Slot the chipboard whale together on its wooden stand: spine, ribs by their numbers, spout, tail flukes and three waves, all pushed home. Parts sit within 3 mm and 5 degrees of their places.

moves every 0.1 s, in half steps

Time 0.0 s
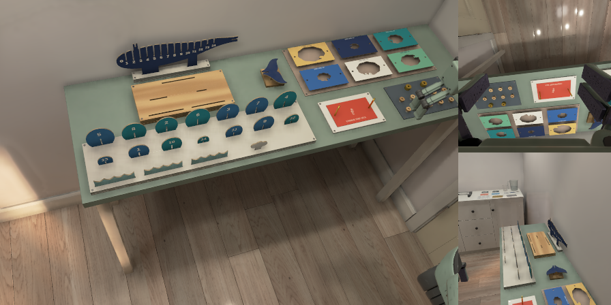C558 R644689406500600500402500481120e698654338

hold
B501502501
B503506502
B506512504
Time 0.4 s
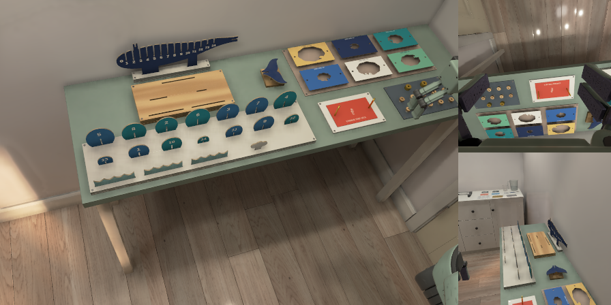C558 R643689406500600500402500481120e697654339

B510518505
B513523507
B516528509
B518533511
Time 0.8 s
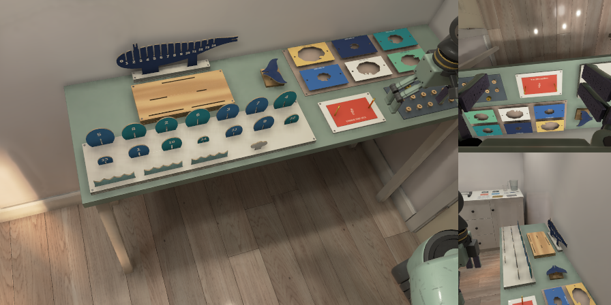C558 R627689410500600500402500479120e685654343

B519537512
B520540513
B522541513
B523542513
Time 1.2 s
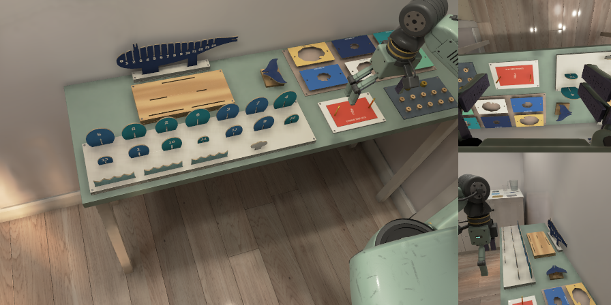C558 R601689415500600500403500475120e663654351

B523542514
B522542513
B521541513
B520537512
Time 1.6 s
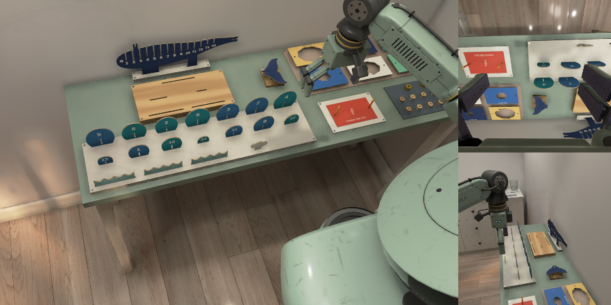C558 R575689420500600500404500471120e639654358

B518533511
B516530510
B514526508
B511521507
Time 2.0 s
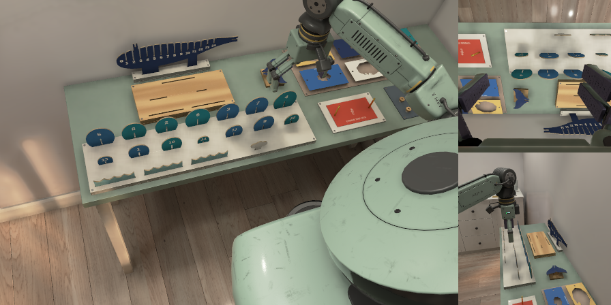C558 R558689422500600500405500469120e621654362

B508515505
B505509503
hold
hold
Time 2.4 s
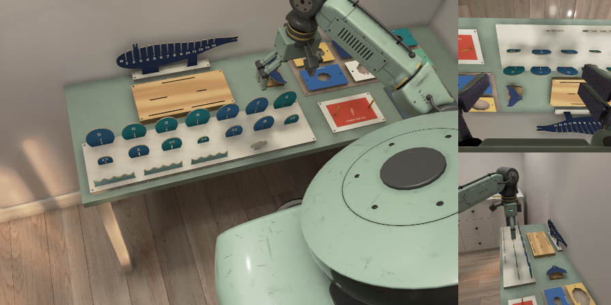C558 R552689423500600500405500468120e615654364

hold
hold
hold
R475504487505500503460
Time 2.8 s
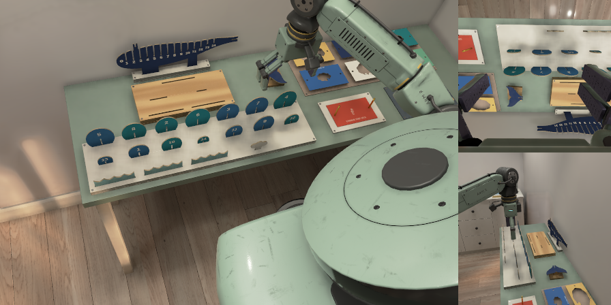C558 R552689422500600500405500468120e615654363

R451508473510500503460
R441508466512500502460
R443508467513500505460e498490495
R444508470512500507460e497490496
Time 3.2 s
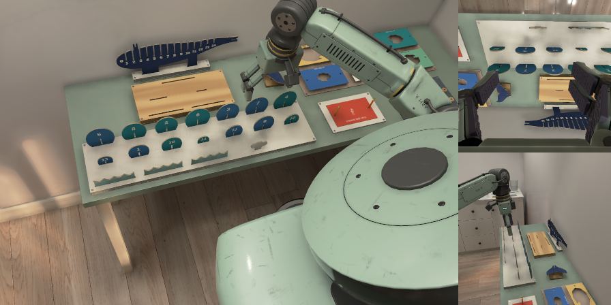C558 R540691416498600509405501468099e615653363

R442510469512500504460e495508513
R442510469512500504460e493522526
R442508469512500507460e490514522
R443506467512500507460e487506520
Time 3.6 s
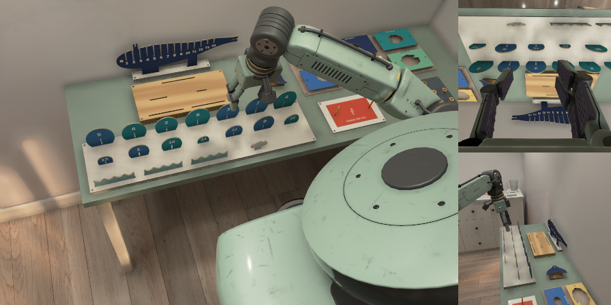C558 R527693409494598519405500468058e613654367

R441508466512500504460e480512533
R442510469512500504461e477510535
R442510469513500505500e474498527
R443508467513500505500e468506535
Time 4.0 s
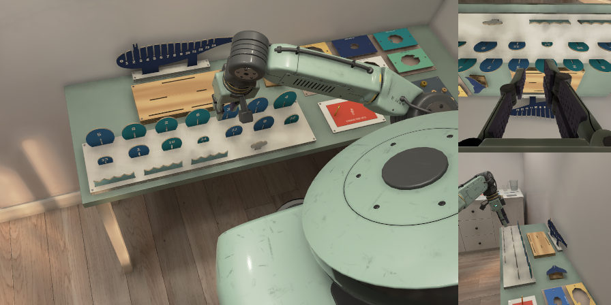C558 R514695402491595529405501469022e608655373

R446508469511500506500e466512538
R467506482505500503500e478506524
R489502494502500501500
hold
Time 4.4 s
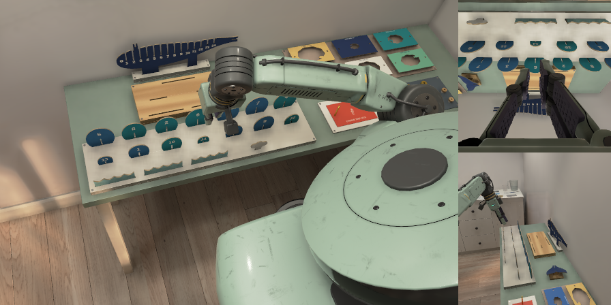C558 R508696398490594533405500469015e603656378

hold
hold
R484498534501480494500
R467498569499458488500
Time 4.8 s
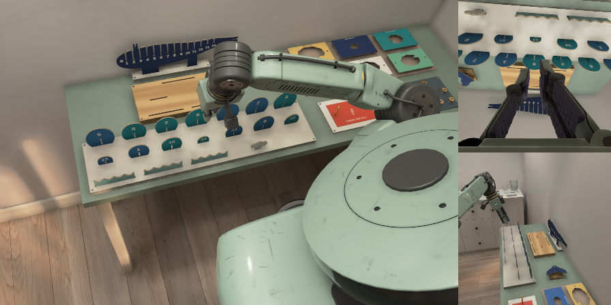C558 R506695403489594532409503459015e602657379

R458502586500446484500e453520545
R457502588501444485500e450516541
R457500588501442485500e446518541
R456502590501442485500e442518539
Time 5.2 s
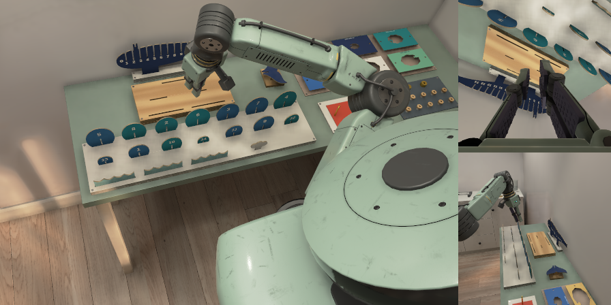C558 R498696419488596527430511430015e591661389

R455504592502442483500e437514537
R458506591504442484500e435510533
R458508591504442484500e434512530
R459510589503444486500e431510527
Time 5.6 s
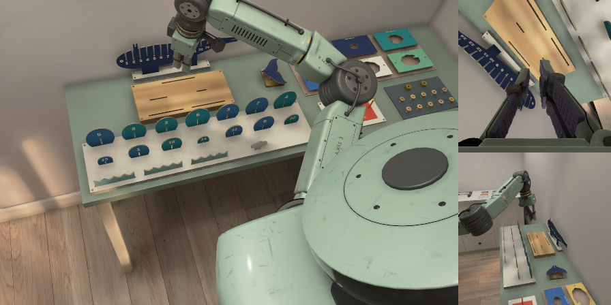C558 R488697441490597522472518406015e577664396

R461514590501444485500
R462518591502444483500
R463524589504442484500
R465530586503444486500
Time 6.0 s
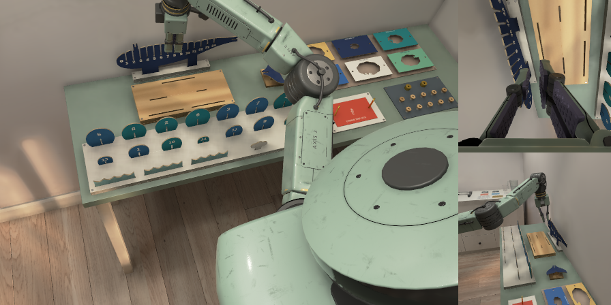C558 R481701458493598518510519402015e559667401

R473532572503462490500e430510508
R480530558503478495500
R489516533504490497500
hold
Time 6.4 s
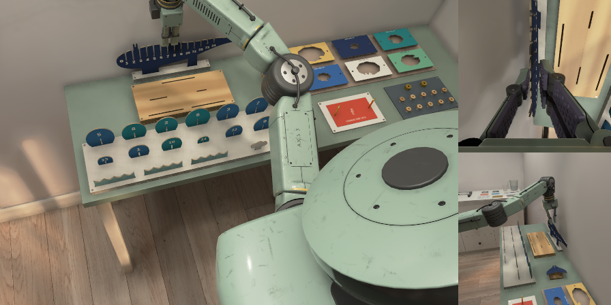C558 R476707470494598517530518406015e547670403

R501498503
hold
R499502502
R497514505
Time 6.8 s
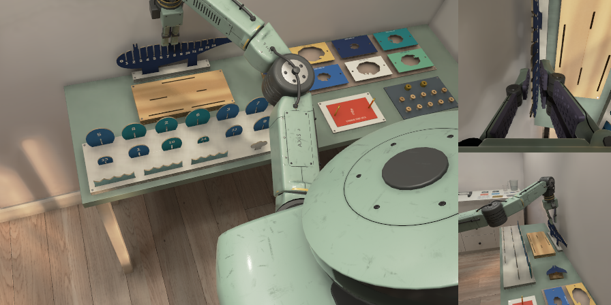C558 R476707470494598518530519407015e547670403

R495526509500498500500
R497532510
R497530510
R498526508
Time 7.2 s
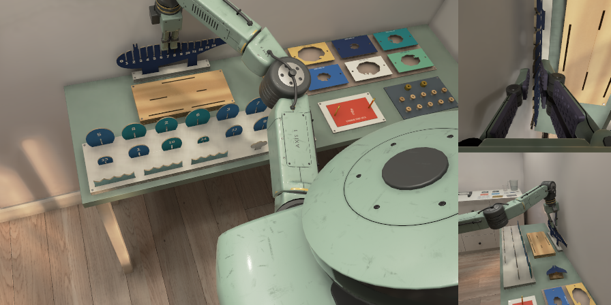C558 R476713472494598518531519407015e546673403

R498520504
R499510502
hold
R500500500
hold
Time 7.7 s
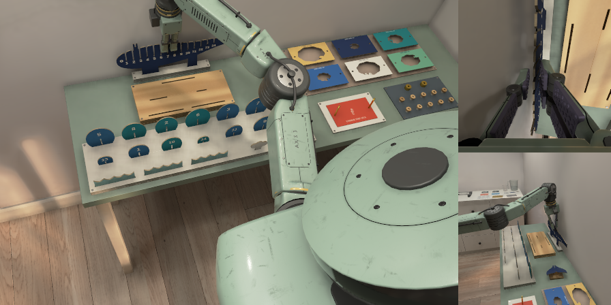C558 R475716473494598518531519407015e546674404

R500500500500500500486
hold
hold
hold
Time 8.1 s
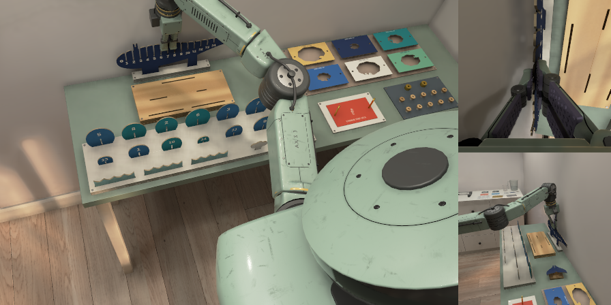C558 R475716473494598518531519407005e546674404

hold
hold
hold
R499500502502500501500
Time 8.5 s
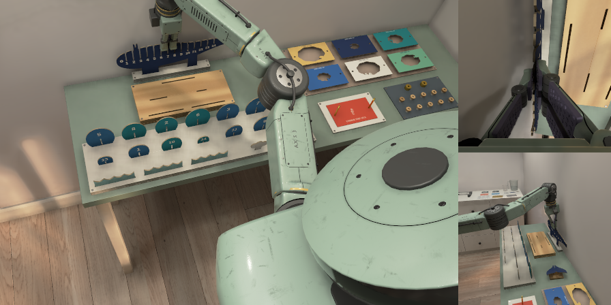C558 R475716472495598517531518406004e545674404

hold
R499496502
R499492502
R499488502
R500488500
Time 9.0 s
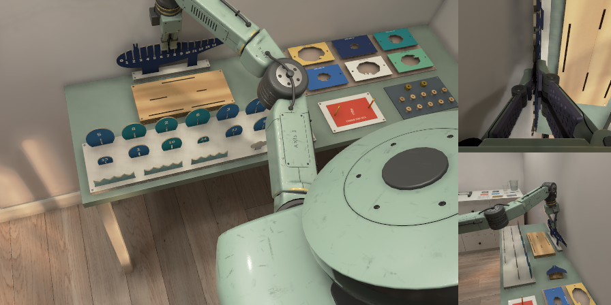C558 R476715472495599516530517406004e545674404

R499490497
R500490496
R501492494
R504492493
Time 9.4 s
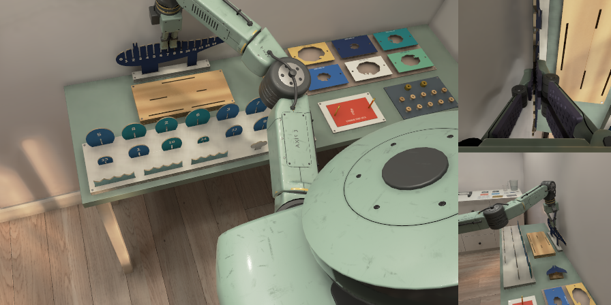C558 R476713471494598517530518406003e546673403

R505494491
R504492488e513490498
R504486484e514484496
R507480483
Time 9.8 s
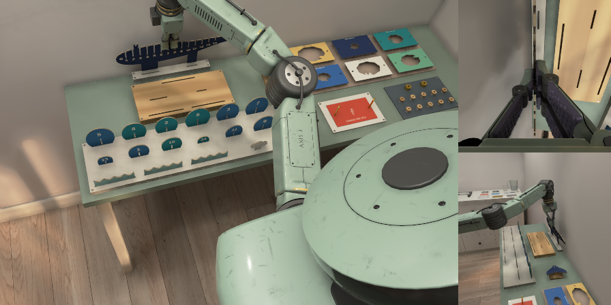C558 R477711469494598518531519407002e550671403

R510474473496500498500
R512472461492500498500
R517476443487500495500
R525484429480500494500
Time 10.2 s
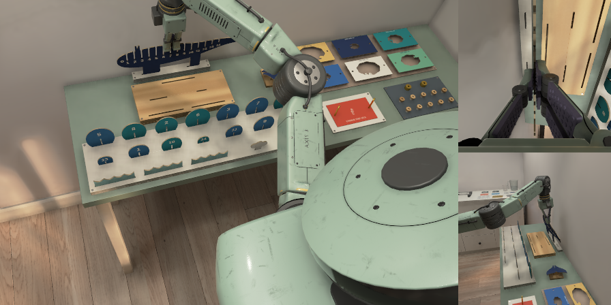C558 R479705460496599513531514406002e554669402

R524500431479500493500e524498497
R520514442480500494500e518506501
R511524463485500494500e512508499
R505528482e505514503
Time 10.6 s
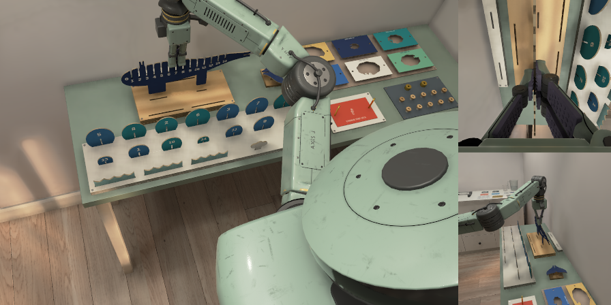C558 R483707448500600501531501405002e558669402

R501518494496500498500
R501508498
hold
hold
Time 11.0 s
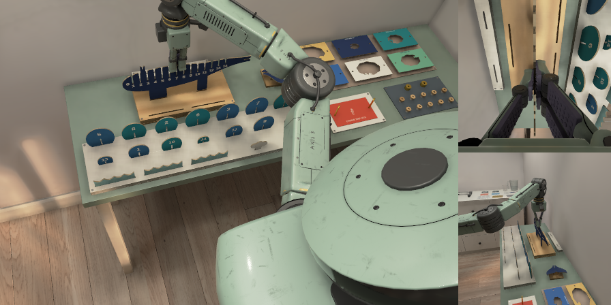C558 R484710447501600499531499405002e558671402

R501504498500502500500
R502508496
R502508496500502500500
R501506498
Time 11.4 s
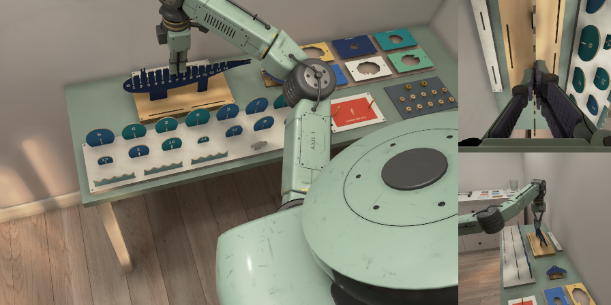C558 R484711447501600499530499405002e559672403

R498504504
R496502507
R497504510500498500500
R497504510
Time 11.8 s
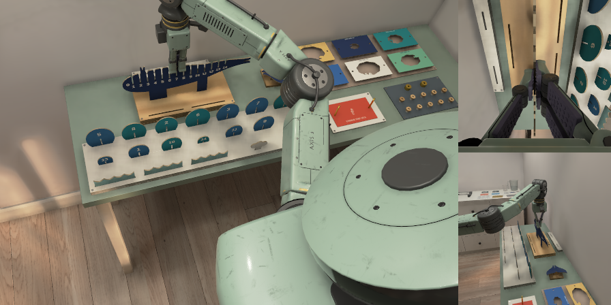C558 R483711448501600499531499405002e558672403

R499504506500496500500
R499504502
R502506496
R503510495502500501500
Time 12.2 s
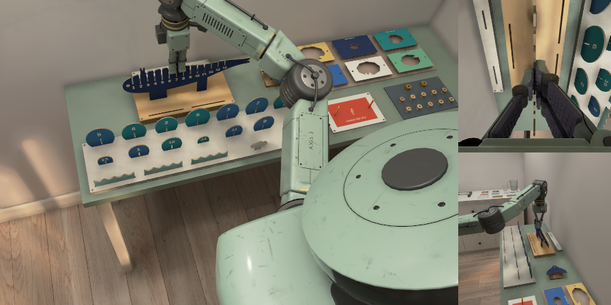C558 R483712448501600499531499405002e558672403

R503508495
hold
hold
hold
R500508500
